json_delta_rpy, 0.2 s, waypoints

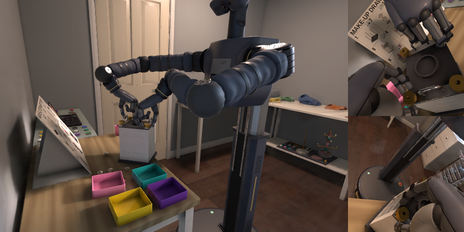R 462 -207 191, 0 1 -100, -94 34 0, 30, tips 15 24 124, 24 69 126, 6 69 125, -10 40 66, -22 39 60. L 420 -66 190, 0 0 -100, -94 34 0, 30, tips 16 -25 125, 24 -70 125, 7 -69 125, -10 -40 66, -22 -39 59. Base. Camera 649 680 437, -41 -87 -26, -91 42 3

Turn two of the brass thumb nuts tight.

{"right": {"position": {"x": 0.0, "y": 0.0, "z": 0.1}, "grip": 0.23, "thumb": {"thumb_x": 0.0, "thumb_y": 5.0, "thumb_z": 0.0}, "index": {"index_x": 0.0, "index_y": -6.0, "index_z": 0.0}, "middle": {"middle_x": 0.0, "middle_y": -5.0, "middle_z": 0.0}, "ring": {"ring_x": -0.1, "ring_y": 0.1, "ring_z": -0.8}, "little": {"little_x": 0.1, "little_y": 0.0, "little_z": 0.1}}, "left": {"position": {"x": -0.1, "y": 0.0, "z": 0.2}, "grip": 0.23, "thumb": {"thumb_x": -1.0, "thumb_y": -6.0, "thumb_z": 0.0}, "index": {"index_x": 0.0, "index_y": 5.0, "index_z": 0.0}, "middle": {"middle_x": 0.0, "middle_y": 5.0, "middle_z": 0.0}, "ring": {"ring_x": 0.0, "ring_y": 0.0, "ring_z": 0.1}, "little": {"little_x": 0.7, "little_y": 0.2, "little_z": -0.4}}, "base": {"forward": 0.1, "left": 0.0, "turn_left": 0.0}}
